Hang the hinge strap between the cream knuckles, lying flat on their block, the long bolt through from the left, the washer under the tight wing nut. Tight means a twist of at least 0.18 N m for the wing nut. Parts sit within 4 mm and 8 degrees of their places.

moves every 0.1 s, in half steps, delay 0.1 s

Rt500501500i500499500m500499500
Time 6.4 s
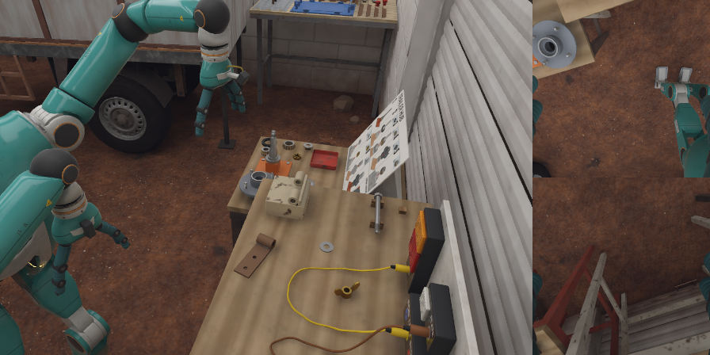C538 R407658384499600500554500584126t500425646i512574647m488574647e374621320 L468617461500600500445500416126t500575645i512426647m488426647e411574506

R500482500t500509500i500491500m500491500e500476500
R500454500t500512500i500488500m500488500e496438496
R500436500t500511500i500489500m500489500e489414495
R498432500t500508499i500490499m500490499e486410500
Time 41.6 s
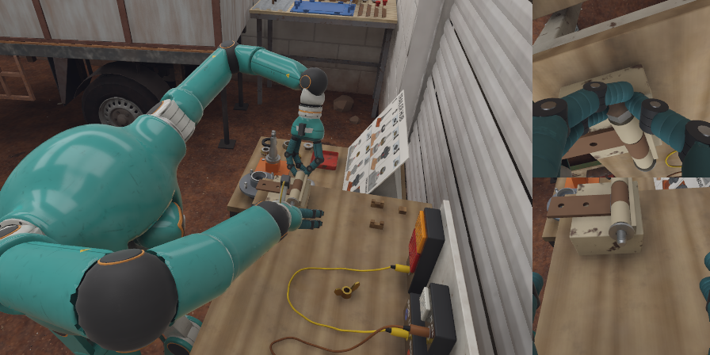C538 R507652414517562577598500478126t500426646i512574647m488574647e463584310 L521659466492594466584488447002t500512645i512501641m488484647e469607534

R518502480486472485500t500512500i500489500m500489500e512546481 Le500500500
R523504471482462480500t500508499i500490499m500490499e515548488
R527504471479456478500t500506499i500489499m500490499e516540498
R527506471479456478500t500505500i500489500m500489500e517528510 Lt500487495i500500501
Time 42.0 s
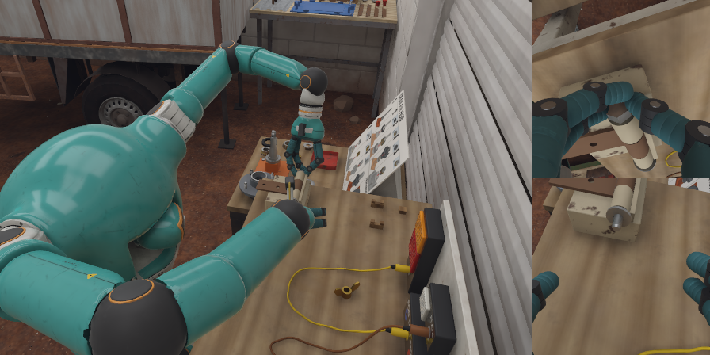C538 R511653408506570571599485507098t500441646i512556647m488556647e466594307 L521659466492594466584488447002t500512645i512501641m488484647e469607534

R527502471479456476500t500506500i500488500m500488500
R525504473479456476500t500507500i500487500m500488500
R525504473479456478500t500508500i500488500m500488500
R525504471479456478500t500508500i500488500m500488500 Lt500489495i500499500m500519492
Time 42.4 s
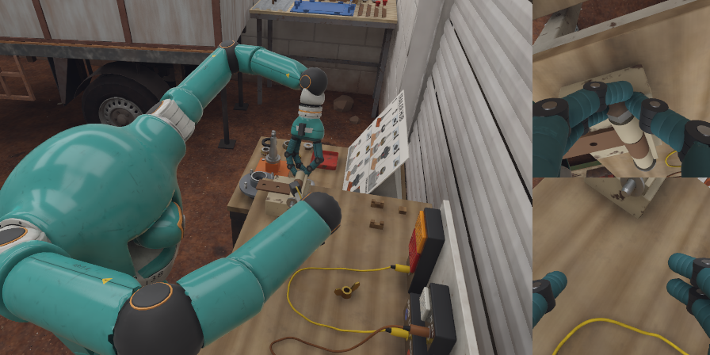C538 R517653402496580560587472542076t500449646i512542646m488542647e470597311 L521659466492594466584488448002t500512645i512501642m488484647e469606534

R525504471479456476500t500509500i500488500m500488500 Li500498501m500518493
R527504473479456476500t500509500i500488500m500488500e514492533 Lt500490496
R525504473479454476500t500509500i500495500m500494500 Lt500491496i500498501m500519492
R525504473479454476500t500511500i500495500m500495500
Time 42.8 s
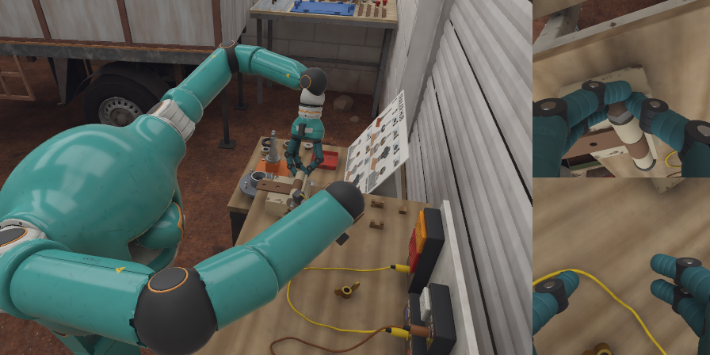C538 R523655395493589546561468572053t500459646i512529647m488530647e472597317 L521659466492594466584488447003t500512645i512499642m488484647e469607534

R525502473479456476500t500512500i500496500m500496500
R523504471479456476500t500508500i500499500m500499500 Lt500490496
R523506471479456476500t500503499i500496499m500495499
R525506473479456478500t500503500i500499500m500499500e504490522 Lt500489495i500501499m500520492
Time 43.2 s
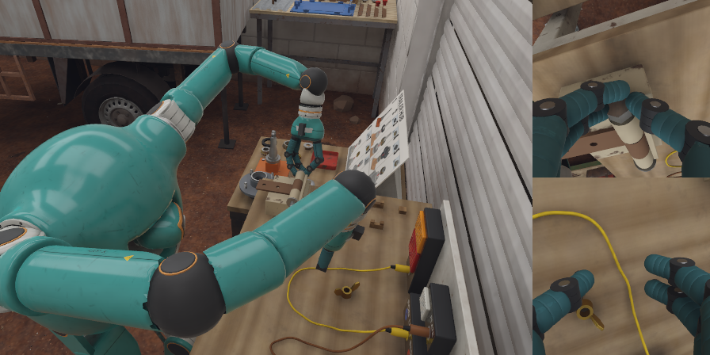C538 R528656389497595530527472592039t500470646i512526646m488527647e474597322 L521659466492594466584488447004t500512645i512498643m488484647e469607534

R525506473479456478500t500503500m500498500e502488518
R523506471479456476500t500506499i500497500m500497500e501490510
R521508471479456476500t500501500i500499500m500499500e498492502 Lt500488495m500520491
R523508471479456476500t500501500i500501500m500501500
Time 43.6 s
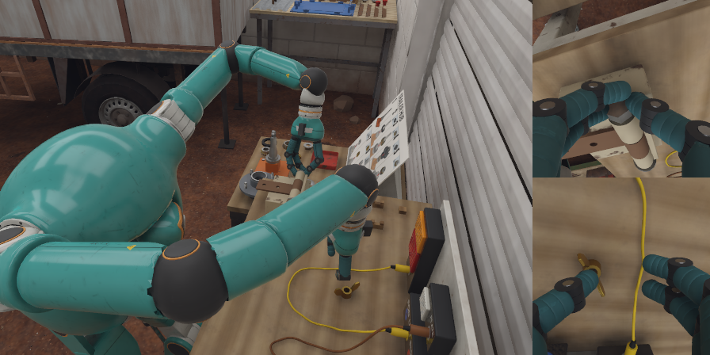C538 R533657383504599517495484599033t500474645i512524646m488524646e474595324 L521659466492594466584488447003t500512645i512499642m488484647e469607534

R521508475481460478500
R516506480484468482500i500501500 Li500501500m500521491
R511504487488478487500
R505502493495490494500
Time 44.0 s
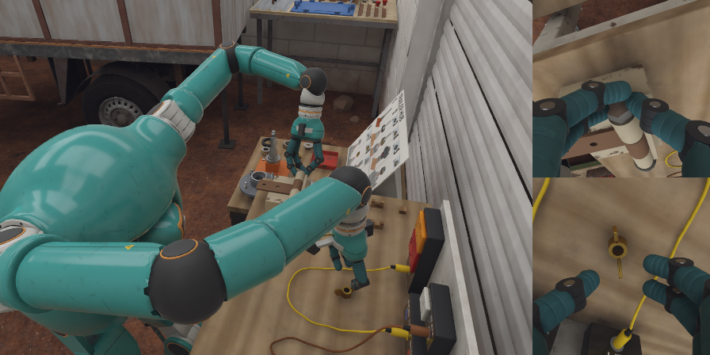C538 R538659378516598506465500594034t500474645i512526646m488525646e474594323 L521659466492594466584488447003t500512645i512500642m488484647e469607534

hold
hold
hold
R498518498
R496536496
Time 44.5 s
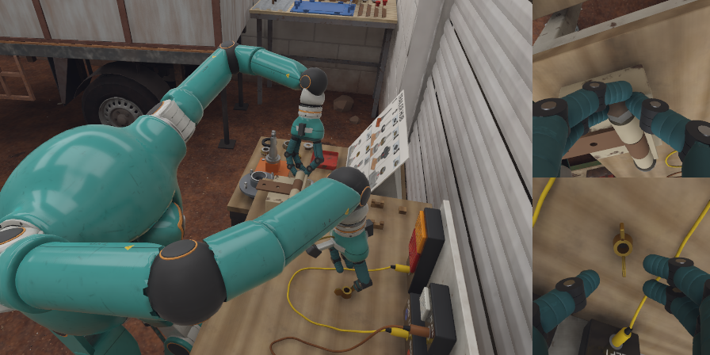C538 R538659378517598506465500594035t500474645i512526646m488525646e474595323 L521659466492594466584488448003t500512645i512500642m488484647e469607534

R498544496
R500544498e504516500
R498536500e504512502
R498524500e502508500
